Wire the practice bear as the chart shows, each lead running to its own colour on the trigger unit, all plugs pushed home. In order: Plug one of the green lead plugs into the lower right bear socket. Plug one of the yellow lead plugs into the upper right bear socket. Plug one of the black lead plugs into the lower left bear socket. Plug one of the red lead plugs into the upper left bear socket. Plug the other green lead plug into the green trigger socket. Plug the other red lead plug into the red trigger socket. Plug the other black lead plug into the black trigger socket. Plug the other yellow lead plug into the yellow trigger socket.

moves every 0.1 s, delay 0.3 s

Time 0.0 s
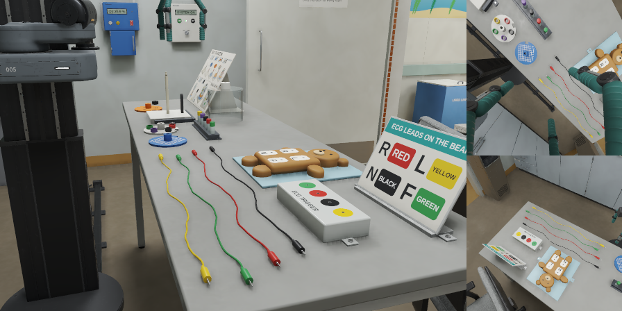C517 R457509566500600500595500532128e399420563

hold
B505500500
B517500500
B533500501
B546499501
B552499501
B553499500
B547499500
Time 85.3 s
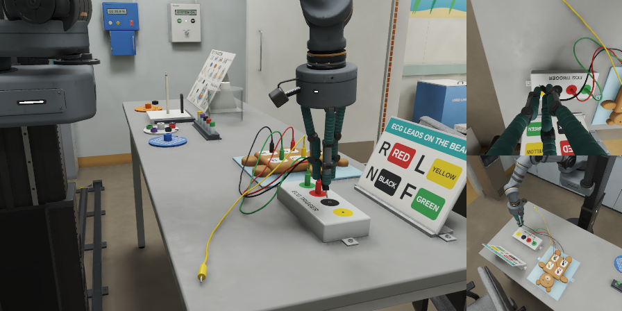C517 R542564432508599513413500550015e489454421

R508512516520504501500
R506516516518504501500
R504517513514503501500
R502511509508502500500
hold
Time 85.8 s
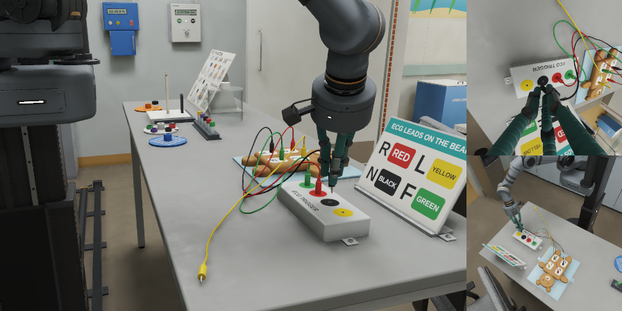C517 R546567440506589546417479552015e494466409

hold
R500500500
hold
hold
hold
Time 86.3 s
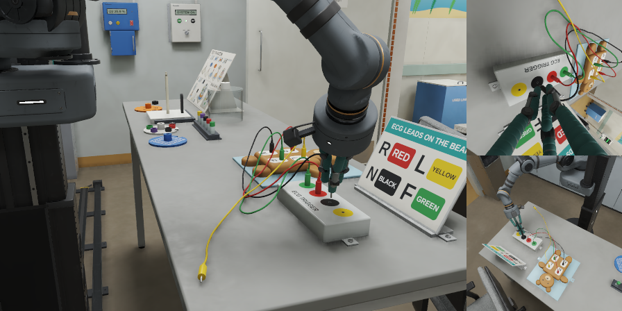C517 R547571443508582557419472551015e496474406

hold
R500503500503500502500
R501507499505500503500
R501509498505500503500
R500508500
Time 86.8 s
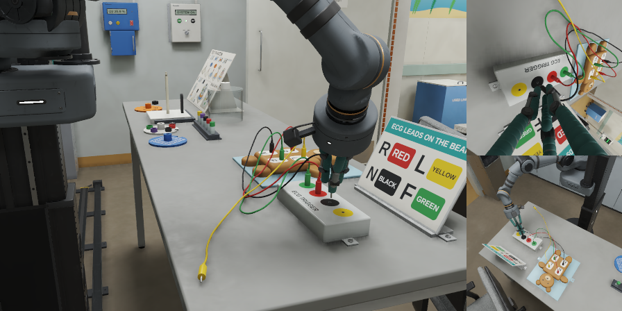C517 R547572443507582557419472551015e496474406

R499507501
R500506501
R500505501
hold
R500503501
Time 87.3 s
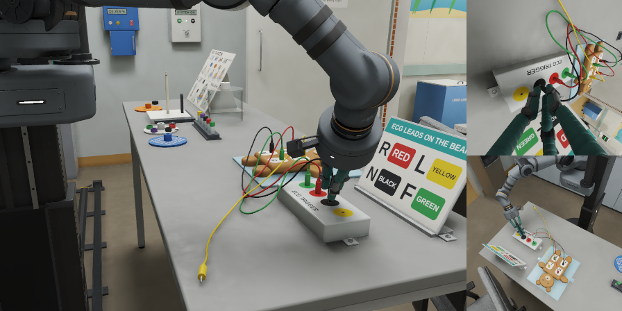C517 R547575443504579561420466549015e497482404

hold
hold
R500507501499500500500
R500512500498500500500
R500513500
R500513500
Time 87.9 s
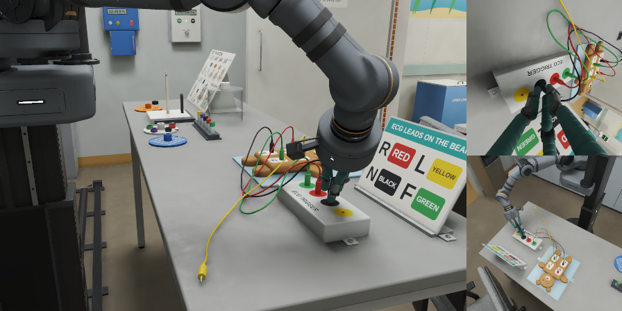C517 R547576443504579562420466549015e497483403

hold
R500510499
hold
hold
R500511499
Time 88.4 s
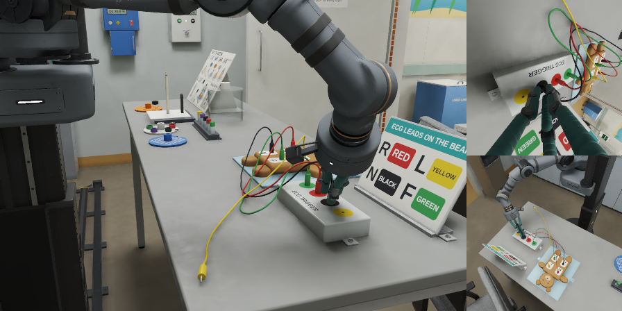C517 R547578443505578562420466549015e497485403

hold
R500512499
R500511499
R500505499
R500499500498500500500
R500498500499500500500
hold
R500498499
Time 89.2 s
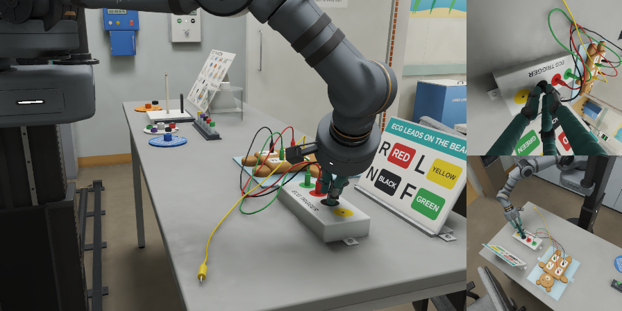C517 R547578443505579561420466550015e497485403

hold
hold
R500498499500500500510
R500498499500500500509
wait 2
R499496497
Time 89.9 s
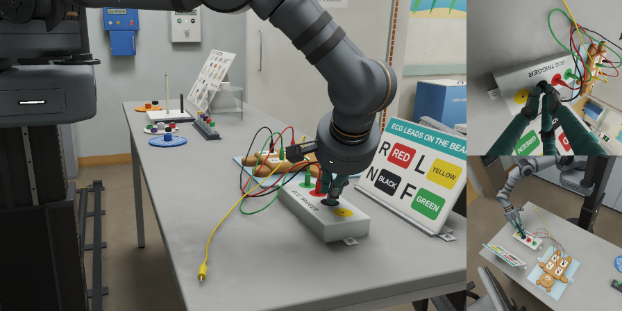C517 R547578443505579561420467550016e497483404

R499486490
R496478482499499500500
R491474478496499501500
R485476479491499501500e490460502
R480481484486499501500e489455514
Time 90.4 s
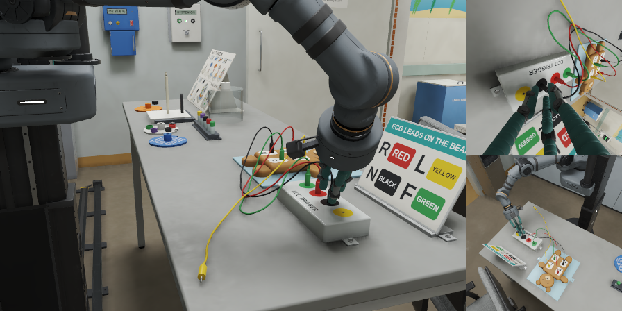C517 R547574441505579561420467550025e497481402

R477487490482499502500e487458521
R476492492481499503500e487464524
R476495491482498502500
R476497491482498502500
R476498493481498502500
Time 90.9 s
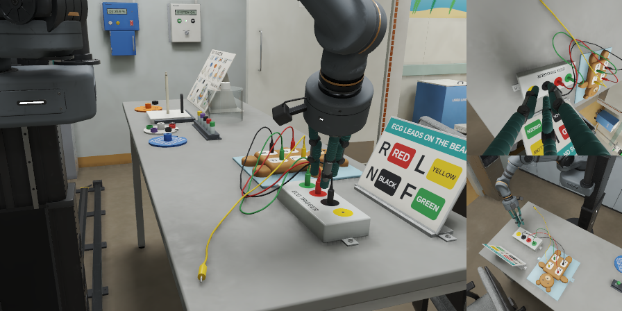C517 R539563431504589545420476555025e491460405

R477499493481499502500
R477500493481499502500
R477501492481499502500
R477502492481499502500
R477502493481499502500
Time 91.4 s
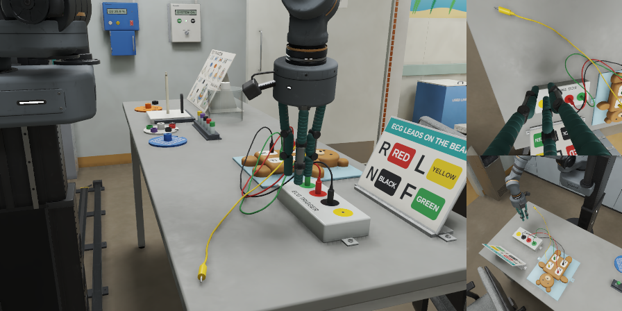C517 R527561426501599513419493558024e484446418

R477503493481498502500
R477505493481499502500
R477507493481499501500
R478508493481499501500
R478511494481499501500
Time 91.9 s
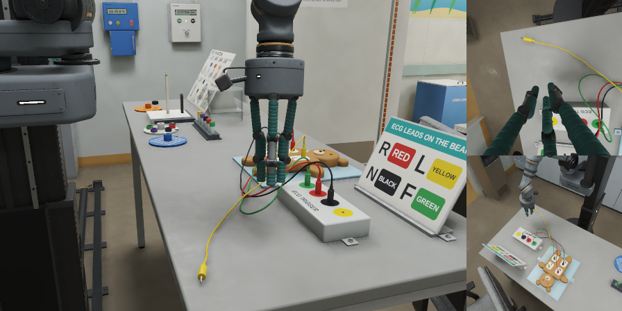C517 R514562422499598480417510555024e480442432

R477514494481499501500
R478517494481498501500
R478520493481498501500
R477523493482499501500
R477525494482499501500
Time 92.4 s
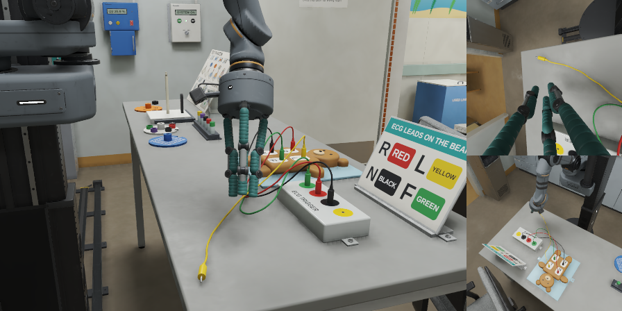C517 R502567418498586449416526548024e483449449

R479525494484498501500
R482522495487499501500
R488515496491500501500
R495507499496499500500
hold
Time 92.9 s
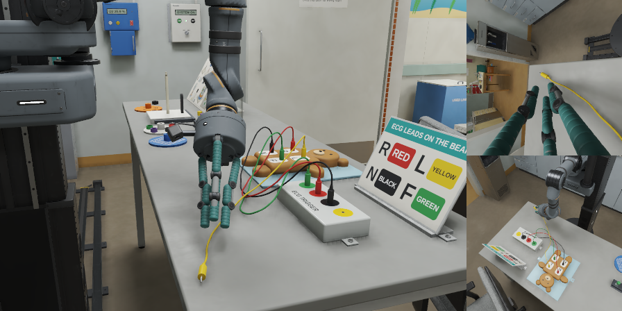C517 R490579414498564423414539535024e487473468

hold
hold
hold
R500502491
R500504481
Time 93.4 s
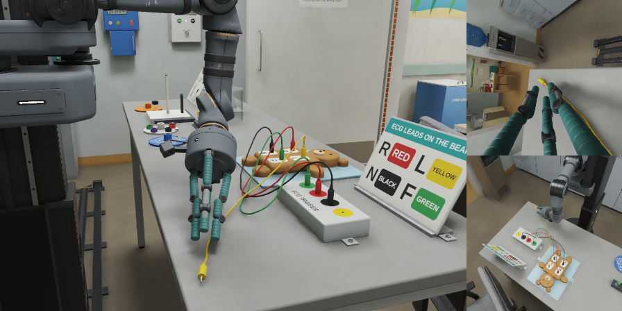C517 R486583413498557418414541530025e487482473

R500505476
R500506477501499501500
R500508481
R500510486
R500511491
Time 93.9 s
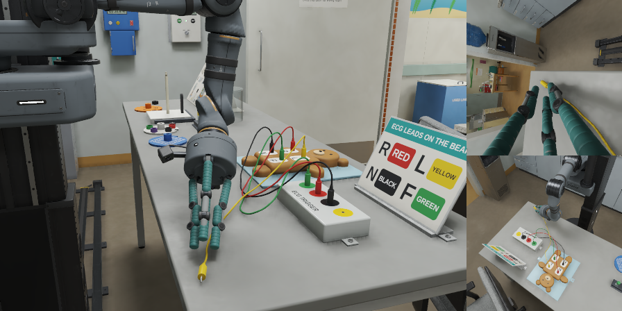C517 R486585406498557418414541531024e489483467

R500511496
R500507498
hold
hold
hold
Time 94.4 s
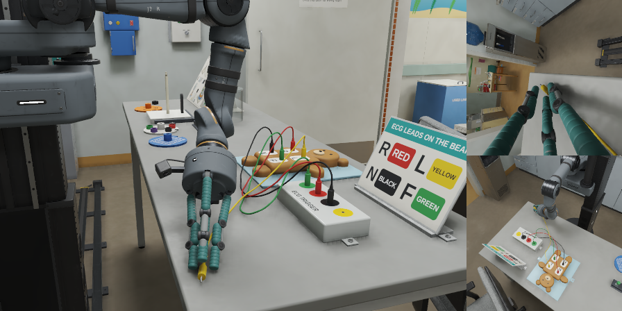C517 R487589400498557418414541530024e492488462

hold
R500505499501499500490
R500504499501500500490
R500504499501500501490
R502503499501500501480
